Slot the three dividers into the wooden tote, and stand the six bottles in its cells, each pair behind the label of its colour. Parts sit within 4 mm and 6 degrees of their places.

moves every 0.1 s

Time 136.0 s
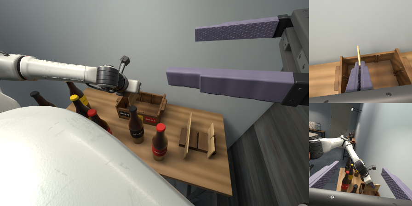C546 R513524302414523546545491589128e578578244 L477609374517575563596500473003e394538317

L500512500
L500514500
L500515500
L499519500
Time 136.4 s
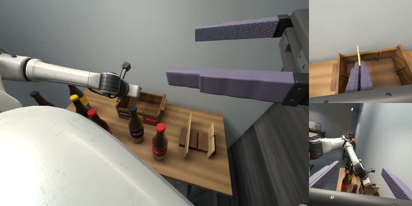C546 R513524302414523546545491589128e578578244 L477615374517575563596500474003e395538319

L500523500
L500524500e508504507
L500523499e507505506
L500519499e505504504
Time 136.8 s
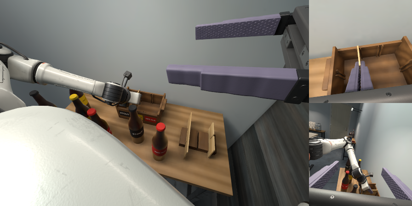C546 R513523302414523546545491589128e578577245 L477625374517575563596500473003e399539322

L500513500e504503503
L500507500499500500500
hold
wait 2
L500500500500500500514
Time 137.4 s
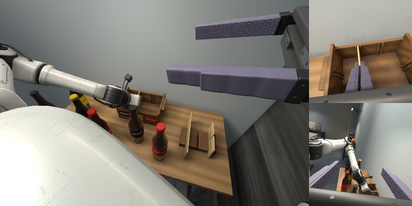C546 R513523302414523546545491589128e578578245 L477627374518576563596500473003e400540323

hold
hold
hold
L500500500
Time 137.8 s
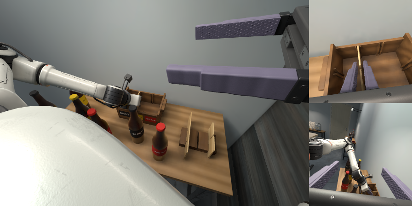C546 R513523302414523546545491589128e578578245 L477627374518576563596500473017e400540323

hold
hold
hold
hold
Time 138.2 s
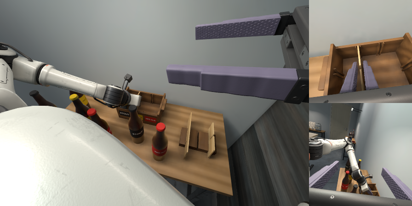C546 R513523302414523546545491589128e578578245 L477627374518576563596500473017e400540323

hold
hold
hold
hold
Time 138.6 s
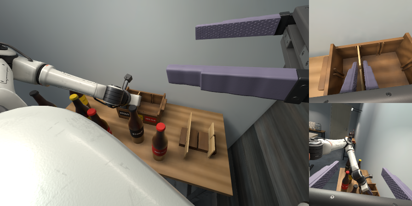C546 R513523302414523546545491589128e578578245 L477627374518576563596500473017e400540323

hold
R501496499 L500490500500500500509
R503491498 L500479500
R506485497 L500471500
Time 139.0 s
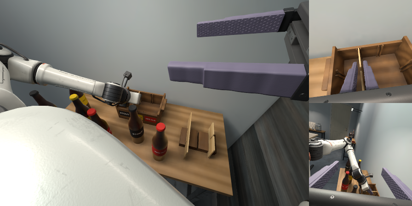C546 R514521302414523546545491589128e578576245 L477623374518576563596500473017e398539322

R508481496 L503467499
R509479495 L515475493498501501500
R509479495 L529486487497501501500
R507483497e502488505 L540492482497501501500
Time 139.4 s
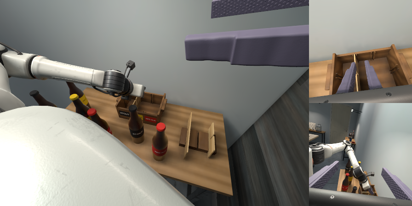C546 R518512300414523546545491589128e582568248 L484612371518577561596500472026e400538323

R504489498 L545495478497501501500
R502495499 L547496476496501501500
Re501499500 L546498475496501501500e553493527
L546499473496500501500
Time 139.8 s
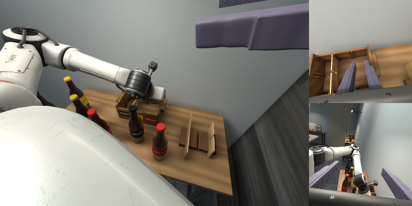C546 R519509299414523546545491589128e582566249 L504610361517581557596500471026e421535337

L545500471496500501500
L543501469496501501500
L542501468496501501500e553497508
L541501467497500501500
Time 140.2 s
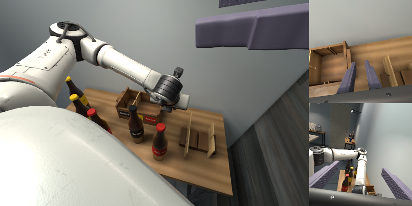C546 R519509299414523546545491589128e582566249 L523611347516584551596500471026e446535342

L540502466498500500500
L539503464498500500500
L538503464498500500500e552504491
L539502464498500500500e551502487
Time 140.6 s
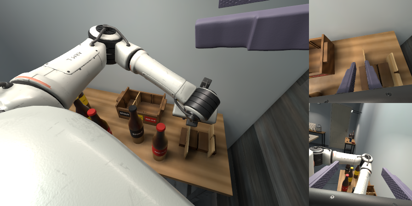C546 R519509299414523546545491589128e582567249 L540612331515586549596500471026e471537340

L539502465498499500500
L538503466
L536503469499500500500
L529504476499500500500
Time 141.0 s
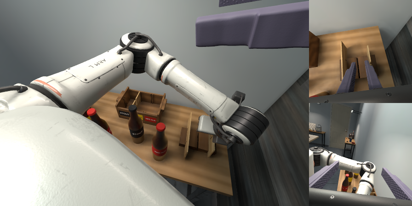C546 R519509299414523546545491589128e582566249 L557613316513587548596500472026e491539331

L519505484499500500500
L509503493
L503501498
hold
